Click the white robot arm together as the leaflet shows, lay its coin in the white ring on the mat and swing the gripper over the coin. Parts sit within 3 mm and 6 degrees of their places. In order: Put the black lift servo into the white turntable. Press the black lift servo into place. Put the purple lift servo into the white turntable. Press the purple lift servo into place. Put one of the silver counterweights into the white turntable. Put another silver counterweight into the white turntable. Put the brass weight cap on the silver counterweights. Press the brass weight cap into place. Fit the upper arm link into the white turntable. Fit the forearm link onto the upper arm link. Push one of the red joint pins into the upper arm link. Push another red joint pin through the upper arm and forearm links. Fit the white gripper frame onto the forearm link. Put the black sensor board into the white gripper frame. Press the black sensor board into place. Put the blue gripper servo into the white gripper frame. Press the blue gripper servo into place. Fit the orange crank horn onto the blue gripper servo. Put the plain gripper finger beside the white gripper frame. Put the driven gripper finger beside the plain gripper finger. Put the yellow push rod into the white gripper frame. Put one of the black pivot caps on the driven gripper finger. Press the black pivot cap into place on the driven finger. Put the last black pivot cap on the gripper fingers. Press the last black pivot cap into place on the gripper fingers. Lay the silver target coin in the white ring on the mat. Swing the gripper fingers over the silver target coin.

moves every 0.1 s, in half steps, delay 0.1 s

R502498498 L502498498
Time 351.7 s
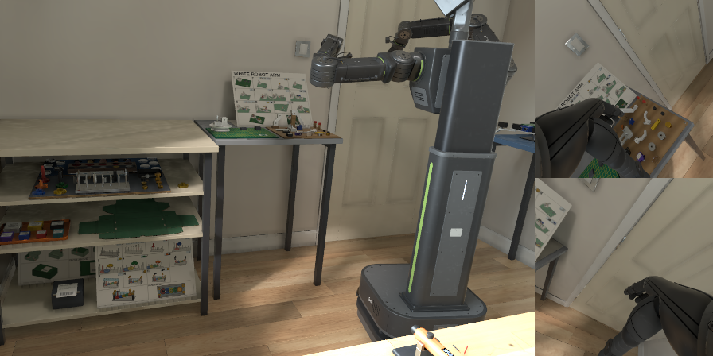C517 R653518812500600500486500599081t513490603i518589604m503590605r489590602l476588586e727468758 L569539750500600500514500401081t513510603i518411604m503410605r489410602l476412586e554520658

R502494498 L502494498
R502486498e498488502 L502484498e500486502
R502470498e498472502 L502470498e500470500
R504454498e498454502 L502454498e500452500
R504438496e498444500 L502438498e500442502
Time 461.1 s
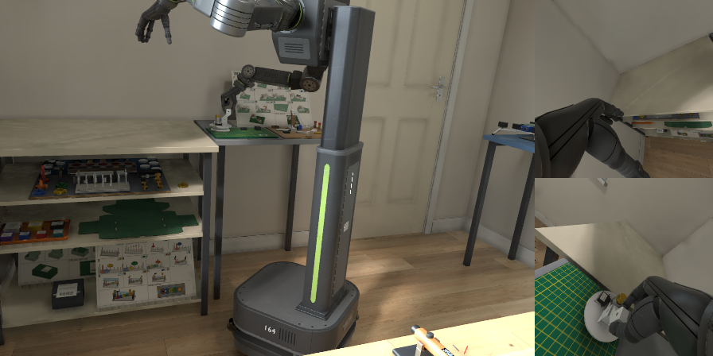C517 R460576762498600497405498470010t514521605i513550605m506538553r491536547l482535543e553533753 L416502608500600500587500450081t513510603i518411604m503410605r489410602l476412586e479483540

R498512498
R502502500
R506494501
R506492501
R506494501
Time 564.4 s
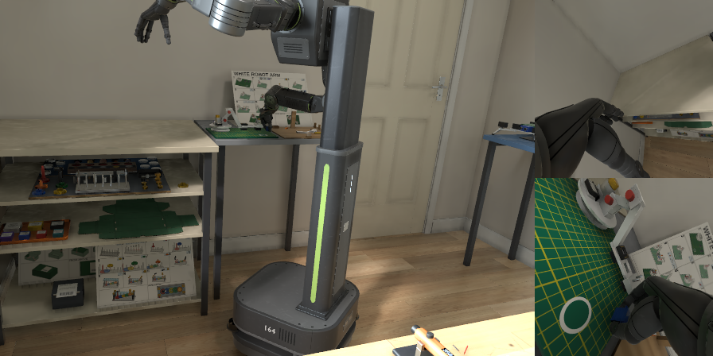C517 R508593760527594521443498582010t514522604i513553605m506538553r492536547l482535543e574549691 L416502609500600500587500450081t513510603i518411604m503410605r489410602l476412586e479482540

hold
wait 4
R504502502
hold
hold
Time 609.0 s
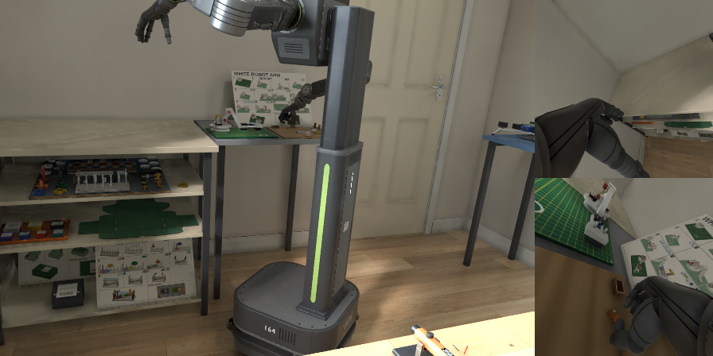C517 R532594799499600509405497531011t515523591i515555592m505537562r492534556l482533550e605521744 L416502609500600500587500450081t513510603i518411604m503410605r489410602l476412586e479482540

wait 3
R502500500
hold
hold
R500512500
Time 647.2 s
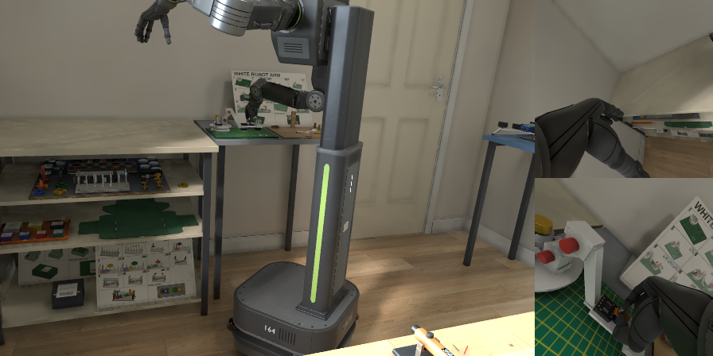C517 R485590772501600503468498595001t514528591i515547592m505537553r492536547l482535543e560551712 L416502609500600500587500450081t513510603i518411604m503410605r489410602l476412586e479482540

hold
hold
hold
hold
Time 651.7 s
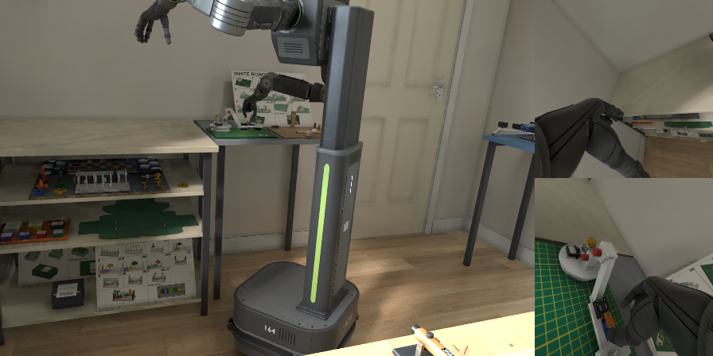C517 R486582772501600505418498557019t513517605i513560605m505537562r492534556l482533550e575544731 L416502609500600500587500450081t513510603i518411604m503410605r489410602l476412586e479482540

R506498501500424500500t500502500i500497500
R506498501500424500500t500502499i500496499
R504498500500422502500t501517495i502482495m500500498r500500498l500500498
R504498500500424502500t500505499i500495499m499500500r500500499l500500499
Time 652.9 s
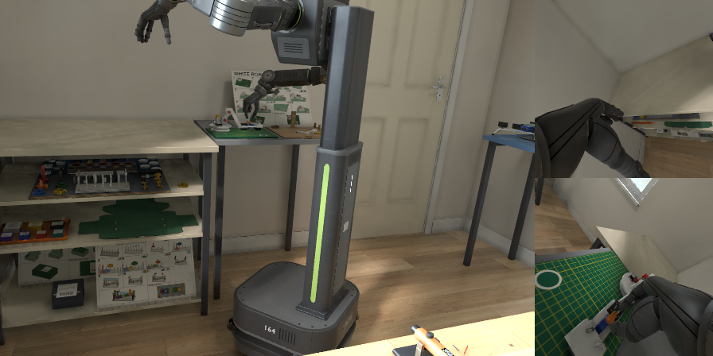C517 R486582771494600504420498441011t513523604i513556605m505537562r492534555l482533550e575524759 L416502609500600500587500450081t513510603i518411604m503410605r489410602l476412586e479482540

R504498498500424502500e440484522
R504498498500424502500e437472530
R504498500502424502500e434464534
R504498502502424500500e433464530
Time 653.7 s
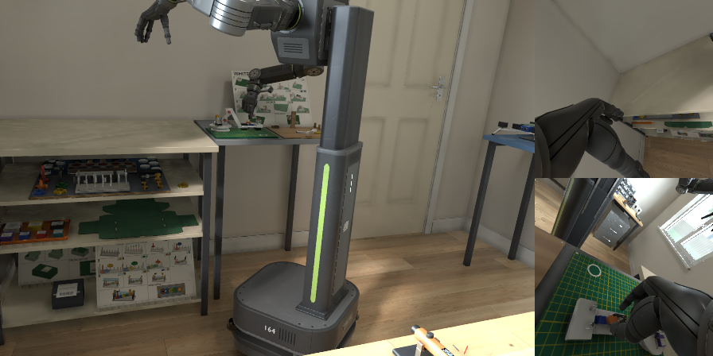C517 R487582771491600499486498401012t513522604i513556605m505537562r492534555l482533550e556516767 L416502609500600500587500450081t513510603i518411604m503410605r489410602l476412586e479482540

hold
hold
R502500498500498500500
hold
hold
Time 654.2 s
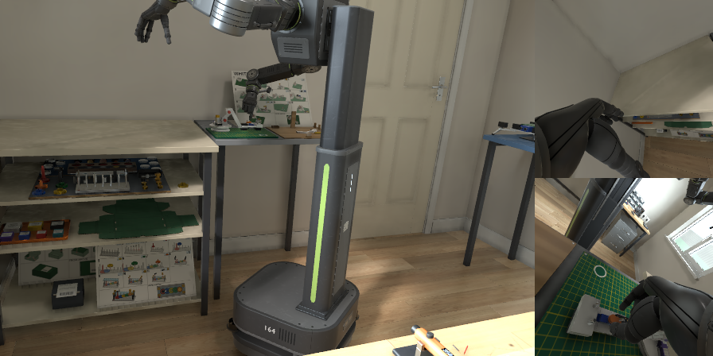C517 R487583771491600499494498400012t513522604i513556605m505537562r492534555l482533550e552514769 L416502609500600500587500450081t513510603i518411604m503410605r489410602l476412586e479482540

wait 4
R502498498
hold
hold
R502498500
hold
hold
R500510500500506502500
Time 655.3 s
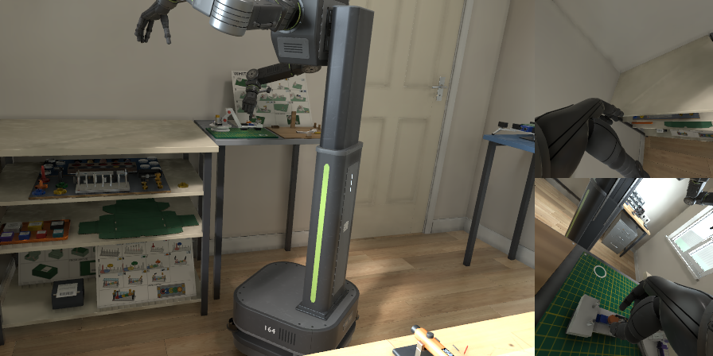C517 R487583771491600499495498400012t513522604i513556605m505537562r492534555l482533550e552514768 L416502609500600500587500450081t513510603i518411604m503410605r489410602l476412586e479482540

R500520500500510502500e498500500
R500526500e494500499
R502522500e492496501
hold
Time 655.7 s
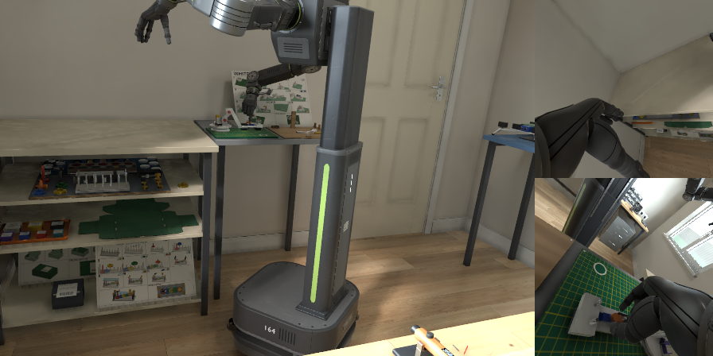C517 R487586771491600499491498400012t513522604i513556605m505537562r492534555l482533550e552514768 L416502609500600500587500450081t513510603i518411604m503410605r489410602l476412586e479482540

R502506500
hold
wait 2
Rt500505500i500495500
hold
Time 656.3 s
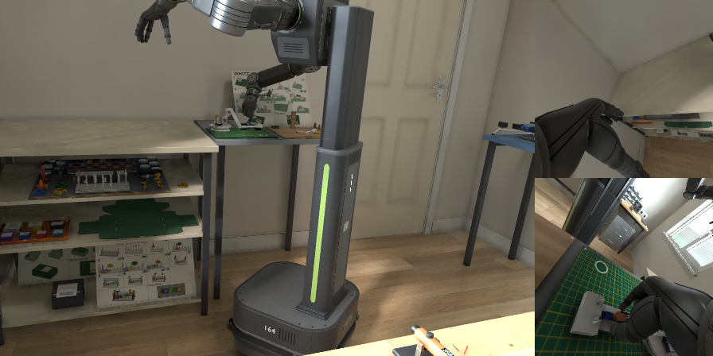C517 R487587771491600499490498400012t513522604i513556605m505537562r492534555l482533550e551513768 L416502609500600500587500450081t513510603i518411604m503410605r489410602l476412586e479482540

Rt500505500i500495500
Rt500504500i500494500
Rt500504500i501495500
Rt500502500i500497500
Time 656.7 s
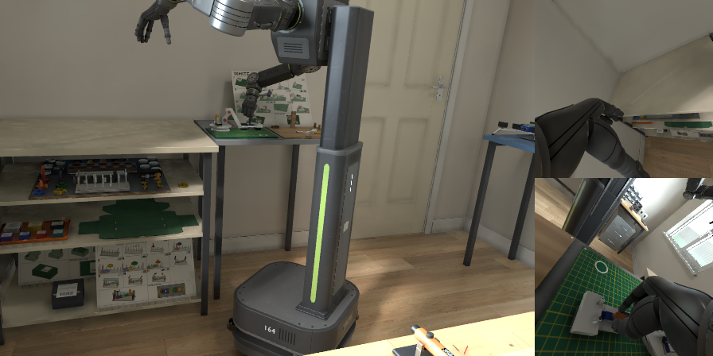C517 R487587771491600499490498400004t513527605i513551606m505537562r492534555l482533550e551513768 L416502609500600500587500450081t513510603i518411604m503410605r489410602l476412586e479482540

Rt500504499i501495498
Rt501508497i501492496m500500497r500500497l501500498
Ri501492497
Rt501509497i502491497
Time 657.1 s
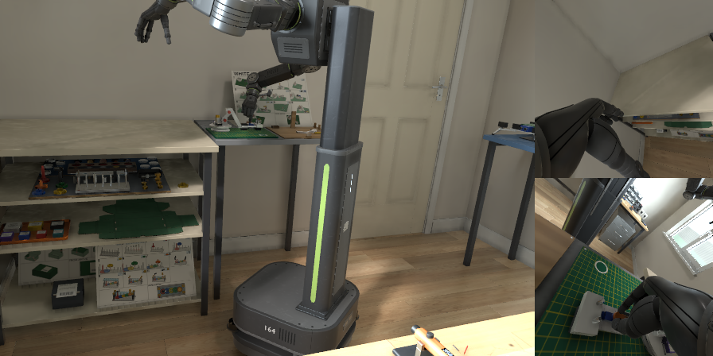C517 R487587771491600499490498400002t513528605i513550605m505537562r492534555l482533550e551513768 L416502609500600500587500450081t513510603i518411604m503410605r489410602l476412586e479482540

Ri501491498m500500497r500500498l500500498
Rr500500498
Rm500500497r500500498l500500498
hold
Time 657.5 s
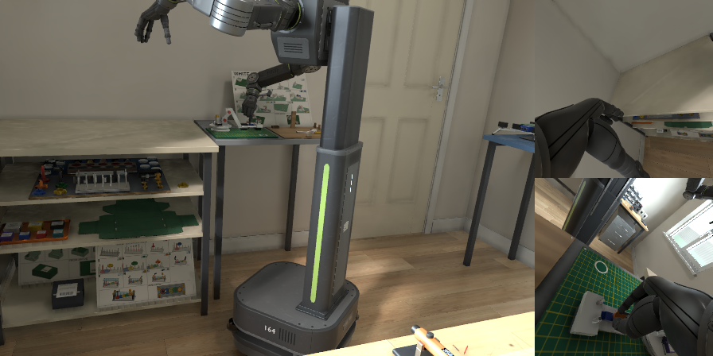C517 R487587771491600499490498400002t513529604i513549606m505537558r492534552l482533547e551513768 L416502609500600500587500450081t513510603i518411604m503410605r489410602l476412586e479482540

Rt501508498m500500497r500500498l500501498
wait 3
Rr499501499l500501499
hold
hold
R502500500500508500500
R502500500500516500500
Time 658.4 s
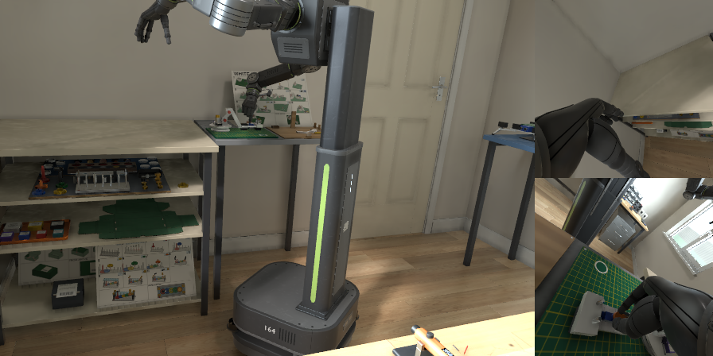C517 R487587771491600499490498400002t513529604i513549606m505537554r491535548l482535544e551513769 L416502609500600500587500450081t513510603i518411604m503410605r489410602l476412586e479482540

R502500500500524500500e520494506
R502500500500528500500
R502500500500530500500
R502500498500532500500
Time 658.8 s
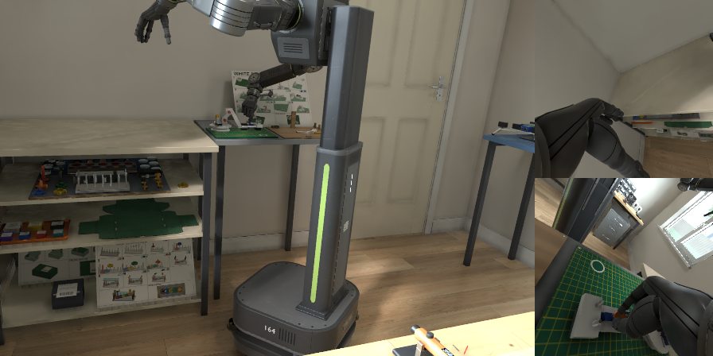C517 R487587771491600500480498402002t513529604i513549606m505537554r491535548l482535544e554513769 L416502609500600500587500450081t513510603i518411604m503410605r489410602l476412586e479482540

R502500500500534500500
R502500500500536502500
R502500500500538502500
R502500500500538502500
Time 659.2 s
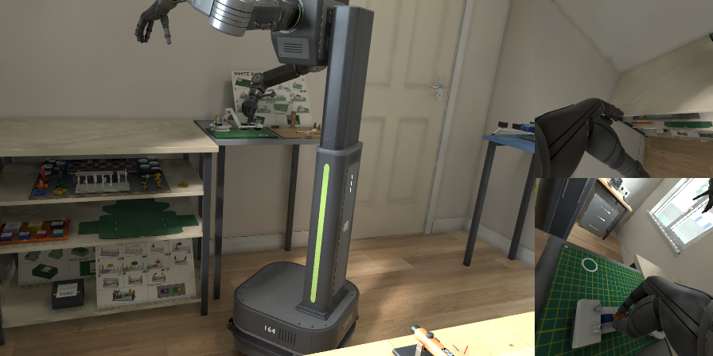C517 R487587771491600502463498407002t513529604i513549606m505537554r491535548l482535544e558512770 L416502609500600500587500450081t513510603i518411604m503410605r489410602l476412586e479482540

R502500498500540500500
R502500498500540500500
R502500498500542500500
R502500498500542502500
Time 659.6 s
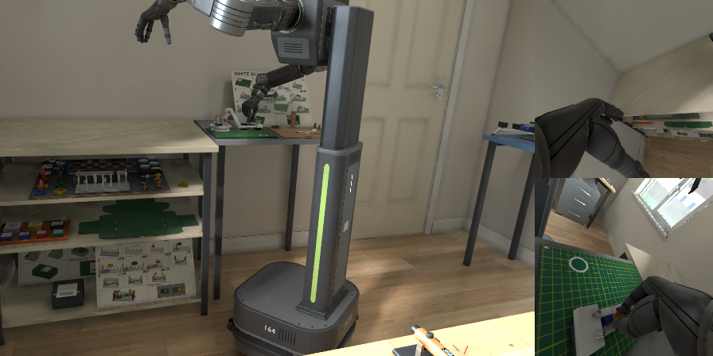C517 R487587771492600504444499417002t513529604i513549606m505537554r491535548l482535544e564511770 L416502609500600500587500450081t513510603i518411604m503410605r489410602l476412586e479482540

R502498498500544502500
R502498500500544502500
R502500498500544502500e524482506
R502500500500544500500
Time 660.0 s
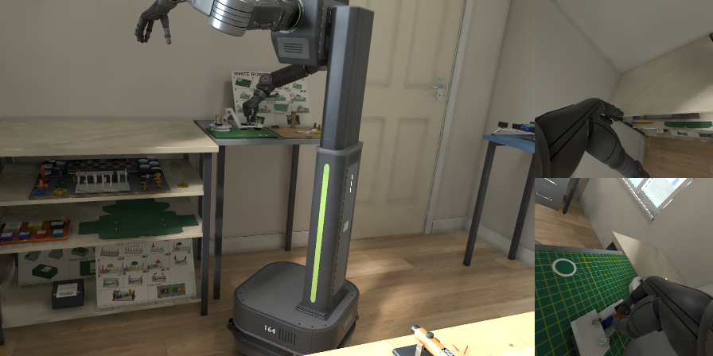C517 R487587771493600506426498432002t513529604i513549606m505537554r491535548l482535544e569510770 L416502609500600500587500450081t513510603i518411604m503410605r489410602l476412586e479482540

R502500500500544500500
R502500500500544500500
R502500500500544502500
R502500498500542502500
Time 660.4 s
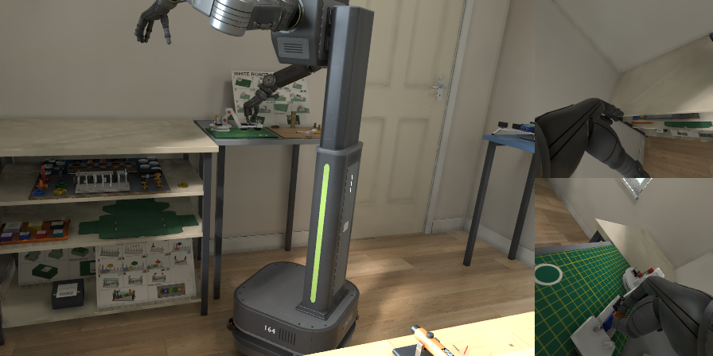C517 R487587771495600508413499452002t513529604i513549606m505537554r491535548l482535544e572507772 L416502609500600500587500450081t513510603i518411604m503410605r489410602l476412586e479482540

R502500498500542502500
R500500498500540502500
R500500498500540500500
R500500498500538500500
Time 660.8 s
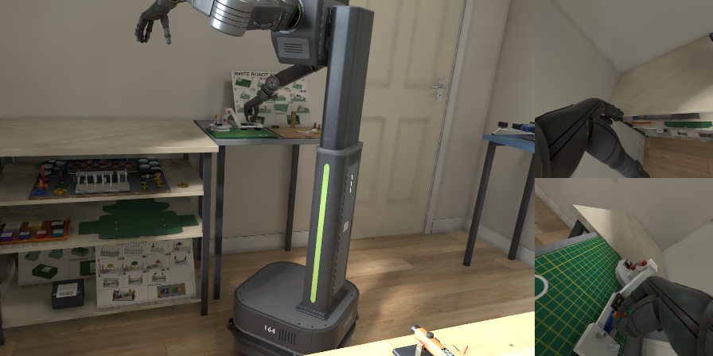C517 R487587771496600509404499473002t513529604i513549606m505537554r491535548l482535544e574505772 L416502609500600500587500450081t513510603i518411604m503410605r489410602l476412586e479482540

R500500498500536500500
R502500500500536502500
R502500500500534502500
R502500500500532502500
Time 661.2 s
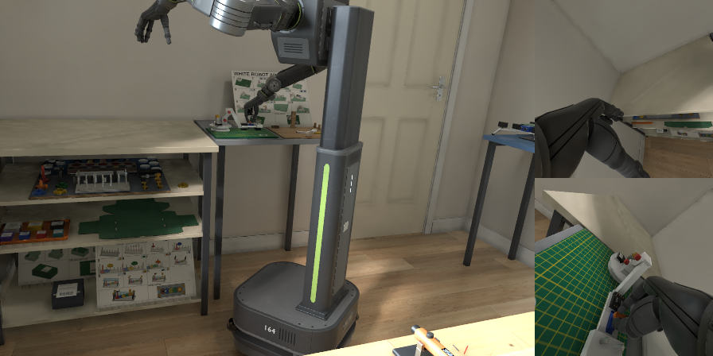C517 R487587771498600509400499492002t513529604i513549606m505537554r491535548l482535544e576507770 L416502609500600500587500450081t513510603i518411604m503410605r489410602l476412586e479482540

R500500500500530500500
R500500500500526500500
R500500500502518500500
hold
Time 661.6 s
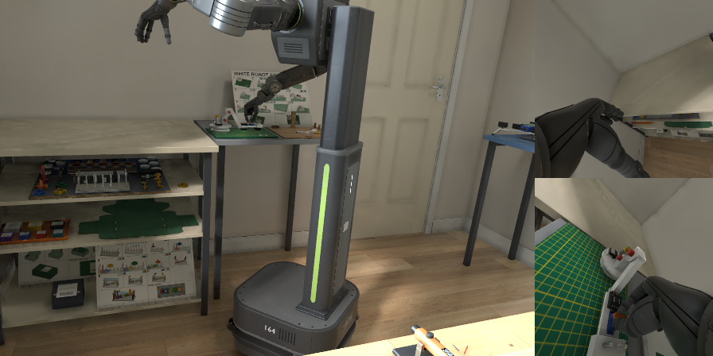C517 R487587771499600509400498509002t513529604i513549606m505537554r491535548l482535544e577511768 L416502609500600500587500450081t513510603i518411604m503410605r489410602l476412586e479482540

hold
R502500500500502500500
hold
hold
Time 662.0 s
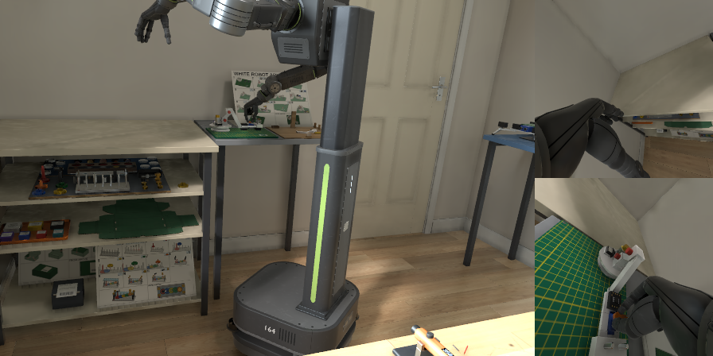C517 R487587771499600510401498513002t513529604i513549606m505537554r491535548l482535544e578512767 L416502609500600500587500450081t513510603i518411604m503410605r489410602l476412586e479482540

hold
Rt501504499i501495499
Rt500499500i500499500
Ri500501500
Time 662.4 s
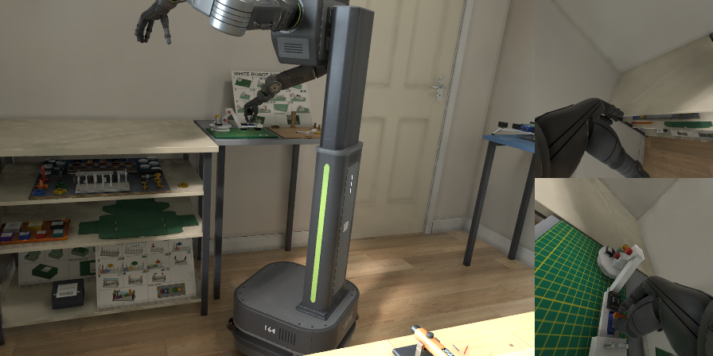C517 R487587771500600510401498513002t513529604i513549606m505537554r491535548l482535544e578512767 L416502609500600500587500450081t513510603i518411604m503410605r489410602l476412586e479482540

Rt500498500i500502500
Rt500498500
Rt500497500i499503500
Rt500496500i499504500
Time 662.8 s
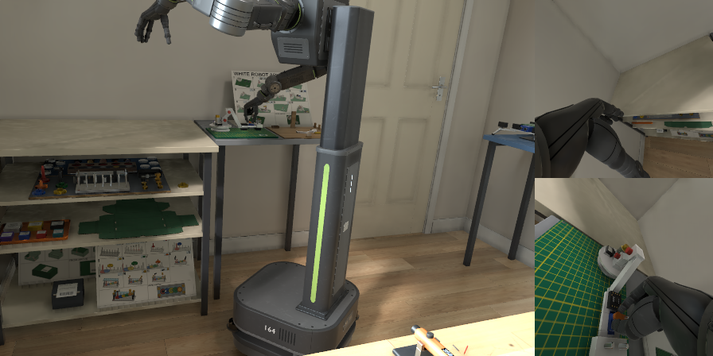C517 R487587771500600510401498513005t513526605i513551606m505537554r491535548l482535544e578512767 L416502609500600500587500450081t513510603i518411604m503410605r489410602l476412586e479482540

Rt500499500i499504499m500499502r500500502l500499502
Ri500502499m500498503l500499503
Rm500500506r500499505l501498504
R502496500l501499503
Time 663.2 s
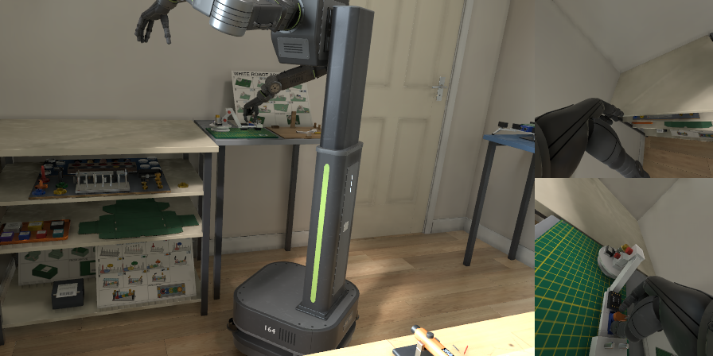C517 R487587771500600510401498513009t512524605i513555605m505536556r491534550l482534545e578512767 L416502609500600500587500450081t513510603i518411604m503410605r489410602l476412586e479482540

R502492500r500500504l501499503
R502486500m500500502r500500502
R502482500m500500502r500500502
R502482498l500500501
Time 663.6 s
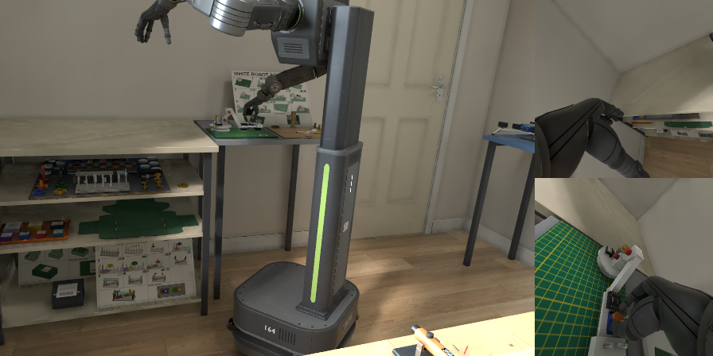C517 R487586771500600510401498513009t512524605i513555605m505536561r491534554l482533549e578511768 L416502609500600500587500450081t513510603i518411604m503410605r489410602l476412586e479482540

hold
hold
hold
hold
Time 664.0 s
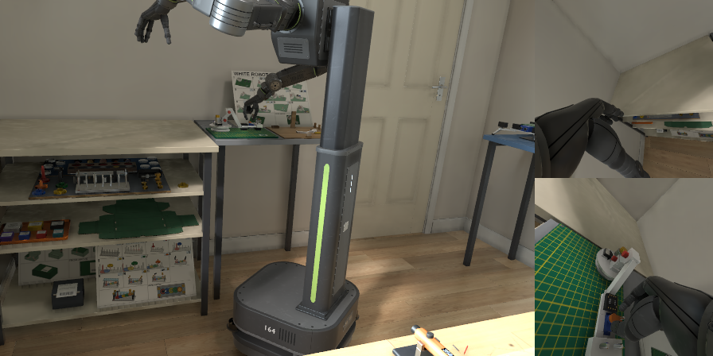C517 R487584771500600510401498513009t512524605i513555605m505536562r491534556l482533550e578510768 L416502609500600500587500450081t513510603i518411604m503410605r489410602l476412586e479482540

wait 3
R502492500500492500500t500498500i500501500
R502484500498484500500
R502486500498484502500t500498500i500501500
R502496500498488502500
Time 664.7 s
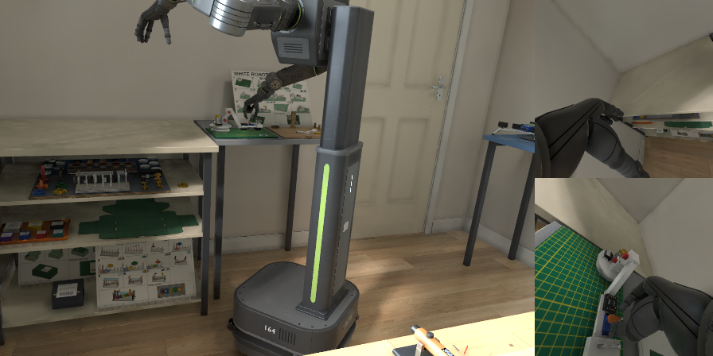C517 R487583771499600509400498509011t512523605i513556605m505536562r491534556l482533550e578509769 L416502609500600500587500450081t513510603i518411604m503410605r489410602l476412586e479482540

hold
hold
hold
hold
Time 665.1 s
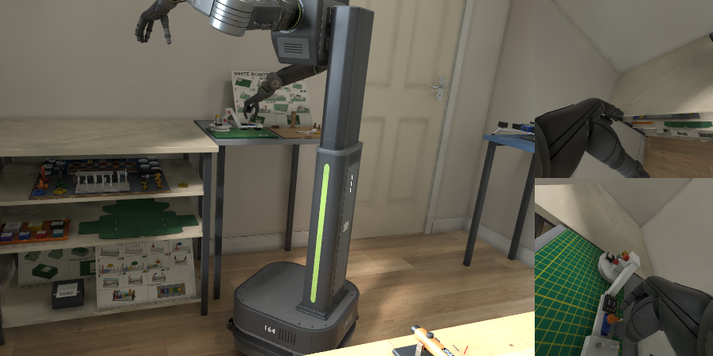C517 R487583771498600509400498505011t512522605i513556605m505536562r491534556l482533550e578508769 L416502609500600500587500450081t513510603i518411604m503410605r489410602l476412586e479482540

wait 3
R502510498
R502520498500500498500
R502524498
R502522498
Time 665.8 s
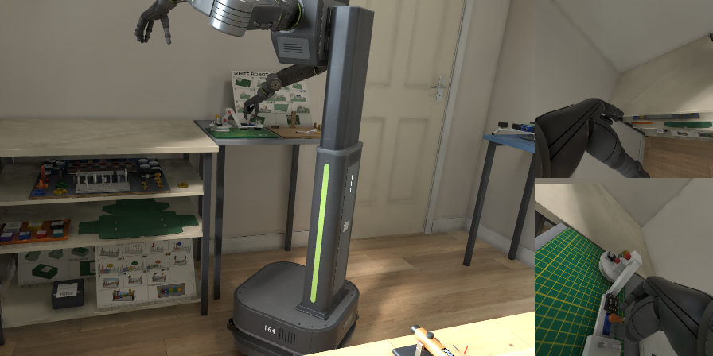C517 R487584771499600508400498505011t512522605i513556605m505536562r491534556l482533550e578508769 L416502609500600500587500450081t513510603i518411604m503410605r489410602l476412586e479482540

hold
hold
R502502500
hold
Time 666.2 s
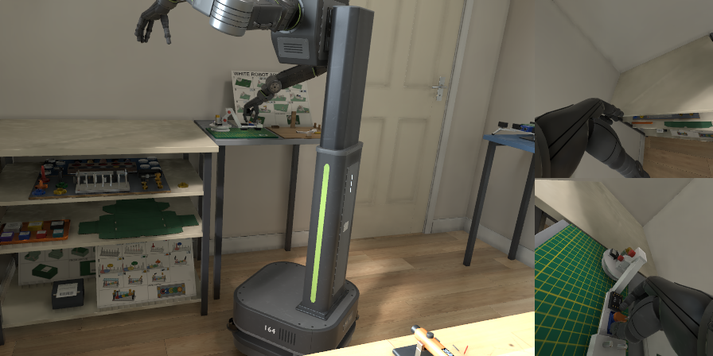C517 R487587771499600509400499505011t512522605i513556605m505536562r491534556l482533550e577510769 L416502609500600500587500450081t513510603i518411604m503410605r489410602l476412586e479482540

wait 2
Rt500506500i500496500
hold
Rt500506500i500495500
Rt500505500i500495500
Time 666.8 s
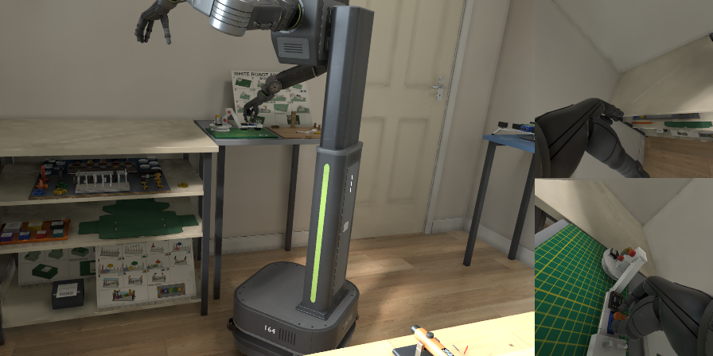C517 R487587771499600509400499505005t512527605i513553605m505536562r491534556l482533550e577510769 L416502609500600500587500450081t513510603i518411604m503410605r489410602l476412586e479482540

Rt500505500i500495500
Rt500501500i500499500
Rt501506498i501495498m500500499r500500499l500500499
Rt501508497i501492497m500500497r500500497l501500498
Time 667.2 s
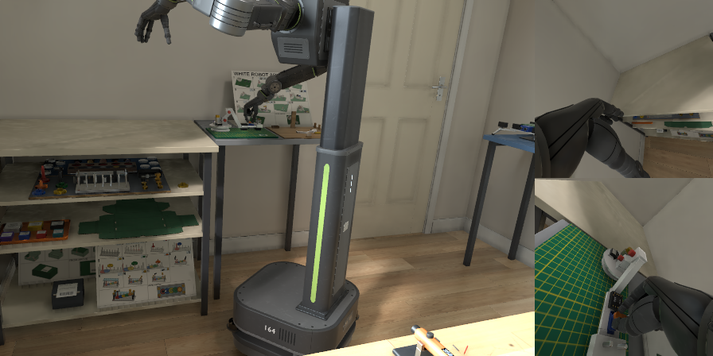C517 R487587771499600509400499505003t512528605i513551606m505536562r491534556l482533550e577510769 L416502609500600500587500450081t513510603i518411604m503410605r489410602l476412586e479482540

hold
Rt501509498i501492498m500500497l501500498
Rm500500497r500500498l500500498
Rr500500498l500500498
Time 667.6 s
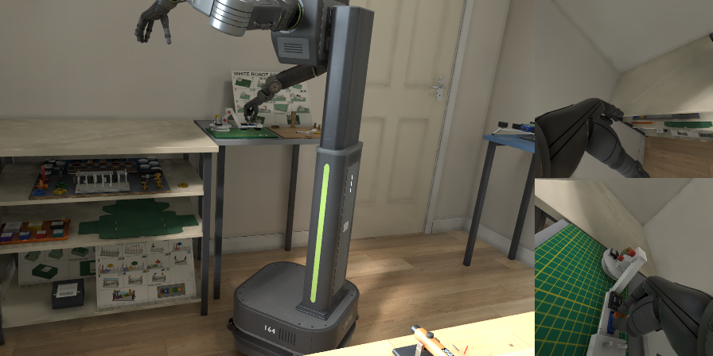C517 R487587771499600509400499505001t513529605i513550605m505537559r491534553l483533548e577510769 L416502609500600500587500450081t513510603i518411604m503410605r489410602l476412586e479482540

hold
Rt501509497m500500497r500500498l501501498
hold
hold
Rm500501499r500501499l500501499
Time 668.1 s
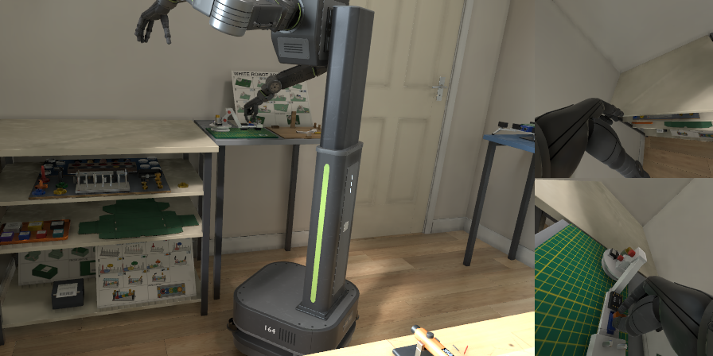C517 R487587771499600509400499505001t513530605i513550606m506537555r492534550l483533545e577510769 L416502609500600500587500450081t513510603i518411604m503410605r489410602l476412586e479482540

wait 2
R502500498500506500500
R502500500502514500500r500501499l500500499
R502500498500520500500
R500500500500522502500
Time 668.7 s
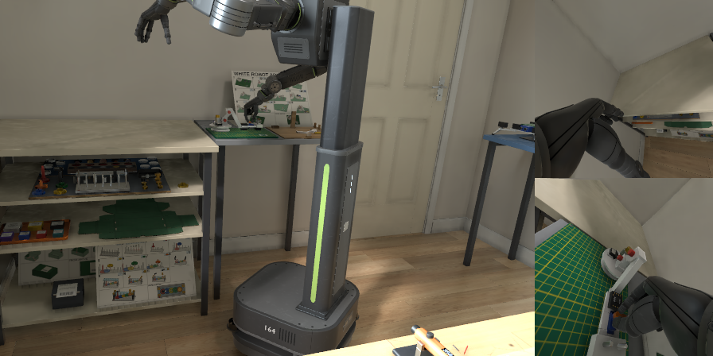C517 R487587771500600509400499507001t512530605i513550606m506538554r492535549l482534544e577511768 L416502609500600500587500450081t513510603i518411604m503410605r489410602l476412586e479482540

hold
hold
R502500500502504500500
hold
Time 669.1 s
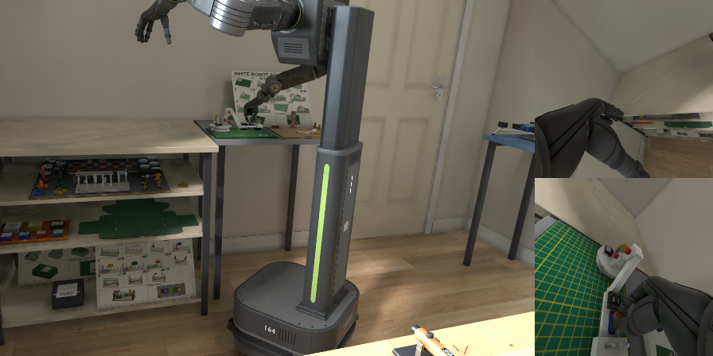C517 R487587771500600509401498517001t512530605i513550606m506538554r492535548l482534544e578513767 L416502609500600500587500450081t513510603i518411604m503410605r489410602l476412586e479482540

hold
R502500500500500500500
hold
hold
hold
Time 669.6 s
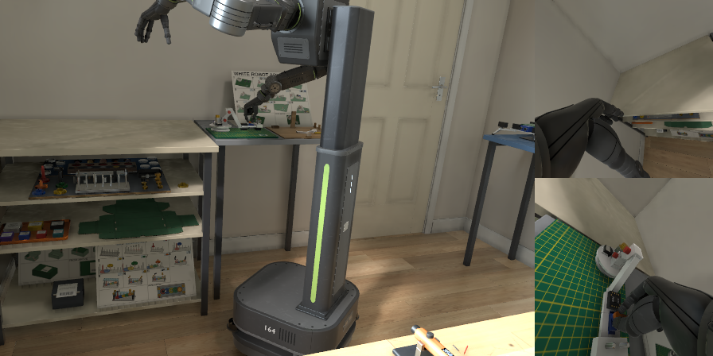C517 R487587771500600509402498517001t512530605i513550606m506538554r492535548l482534544e578513767 L416502609500600500587500450081t513510603i518411604m503410605r489410602l476412586e479482540

Rt501506498i501494498
Rt500502499i500498499
Rt500499500i500501500
Rt500499500i500501500
Rt500498500i500502500
Rt500498500i499502500
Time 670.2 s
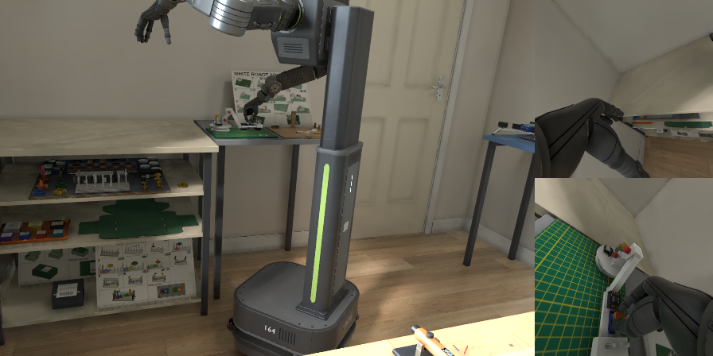C517 R487587771500600509402498517004t512528605i513552606m506538554r492535548l482534544e578513767 L416502609500600500587500450081t513510603i518411604m503410605r489410602l476412586e479482540

Rt500496500i499504500
Rm500500501r500500501l500500501
Ri500501500m500501503l500498502
Rm500499506r500497503l500499504
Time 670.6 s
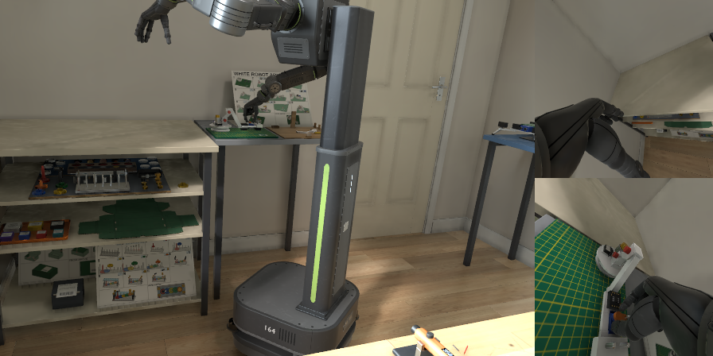C517 R487587771500600509402498517010t512524605i512555606m506538555r492535549l482534544e578513767 L416502609500600500587500450081t513510603i518411604m503410605r489410602l476412586e479482540

Rm500499504r500499505
R502494498m500500502
R502490498m500500502l500500501
R502484500r500500502l500500501
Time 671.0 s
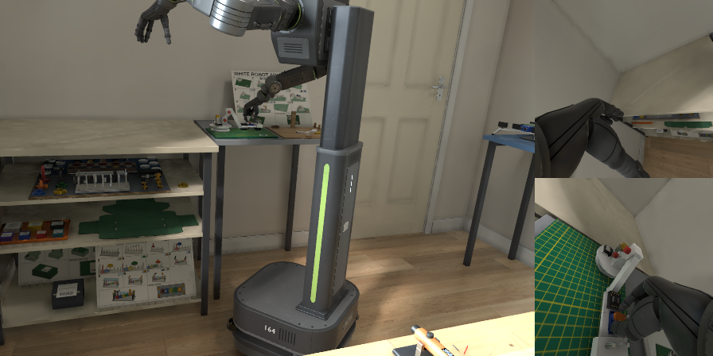C517 R487587771500600509402498517009t512524605i513555606m506537559r492534554l482533548e578513767 L416502609500600500587500450081t513510603i518411604m503410605r489410602l476412586e479482540

R502482500l500500501
R500484500m499500502l501500501
Rl501500501
Rm500500501
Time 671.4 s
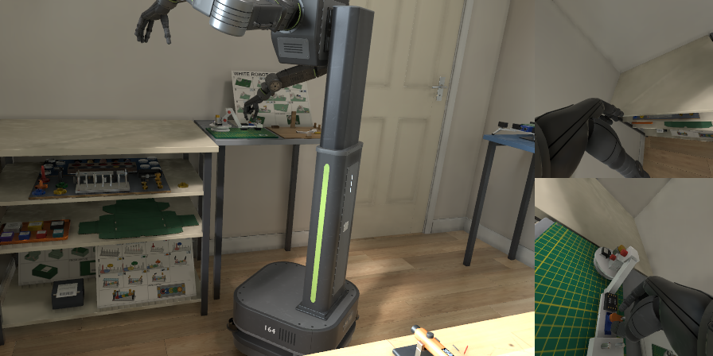C517 R487584771500600509402498517009t512524605i513555606m505537562r492534555l482533549e579511767 L416502609500600500587500450081t513510603i518411604m503410605r489410602l476412586e479482540

Rl500500501
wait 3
R498498502497500508500
R492496503492500517500
R487496505490498525500
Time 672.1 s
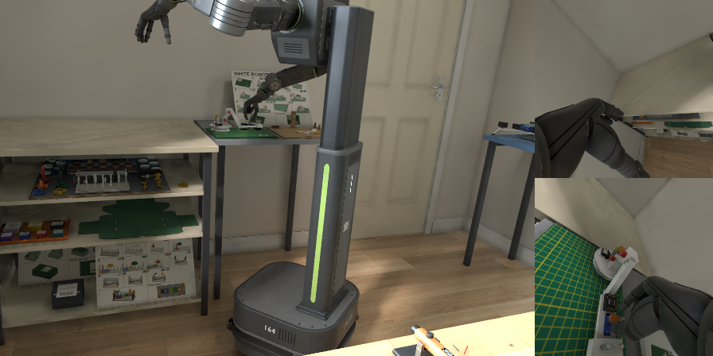C517 R486584771499600509402498517009t512524605i513555606m506537562r492534555l482533550e579511767 L416502609500600500587500450081t513510603i518411604m503410605r489410602l476412586e479482540

R485496505489498527500
R490500503492500521500
R494504501
R498506502
